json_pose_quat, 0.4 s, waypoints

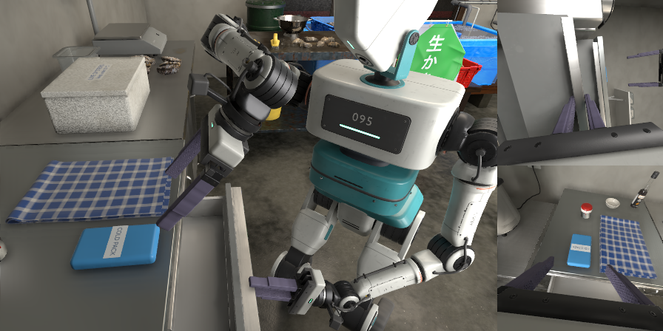R 592 -157 416, 46 -45 -76, -70 -71 0, 128. L 468 -65 96, 68 -67 30, -21 21 95, 24. Camera 847 216 780, -64 -51 -57, -63 78 2
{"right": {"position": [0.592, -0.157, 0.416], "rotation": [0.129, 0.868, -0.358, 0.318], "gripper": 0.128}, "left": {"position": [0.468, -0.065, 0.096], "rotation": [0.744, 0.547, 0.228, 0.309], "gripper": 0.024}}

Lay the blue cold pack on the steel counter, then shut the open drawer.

{"right": {"position": [0.586, -0.151, 0.426], "rotation": [0.129, 0.868, -0.360, 0.317]}, "left": {"position": [0.538, -0.133, 0.094], "rotation": [0.738, 0.554, 0.232, 0.307], "gripper": 0.000}}
